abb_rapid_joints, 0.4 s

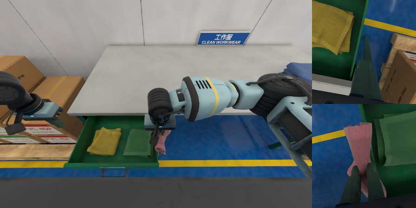R joints 112 16 -96 111 -100 87 -85, 394 -19 812, 0 -4 -100, 0 100 -4, 11. L joints 114 81 -90 121 87 -86 41, 407 401 865, 0 -1 -100, -1 100 -1, 0. Torso joints 371. Base. Head 0 52. Camera 202 0 1265, 61 0 -79, 0 -100 0
T_ROB_R: MoveAbsJ [111.7,16.3,-96.4,110.9,-99.8,87.2,-84.8], vmax, fine, tool0;
T_ROB_R: g_MoveTo 10.6;
T_ROB_L: MoveAbsJ [114.5,80.9,-89.7,120.9,86.9,-85.9,40.6], vmax, fine, tool0;
T_ROB_L: g_MoveTo 0.0;
Set_torso [371.0];
Set_base [0.0,0.0,0.0];
Set_head [0.0,52.0];

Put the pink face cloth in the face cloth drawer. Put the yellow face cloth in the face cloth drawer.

T_ROB_R: MoveAbsJ [111.4,9.7,-96.9,105.3,-99.8,88.6,-83.6], vmax, fine, tool0;
T_ROB_R: g_MoveTo 5.5;
